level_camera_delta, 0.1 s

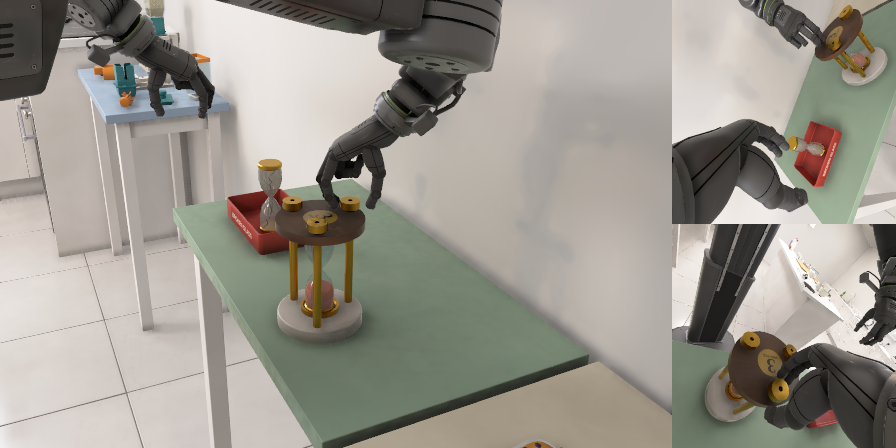R 26 357 839, 0 100 0, -99 0 14, 36, tips 12 15 104, 20 63 105, 5 63 105, -8 34 55, -18 33 50. L -237 288 1030, -3 95 31, -100 0 -9, 50, tips 13 -7 105, 20 -71 106, 5 -70 105, -8 -34 56, -18 -32 50. Base. Camera 533, 0 42 91, 100 -1 0

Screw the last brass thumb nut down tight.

R498501500501501499486t500509500i500492500m500492500r500500500l500500500 L500500500500500500501t500500500i500501500m500501500r500500500l500500500 B500500500
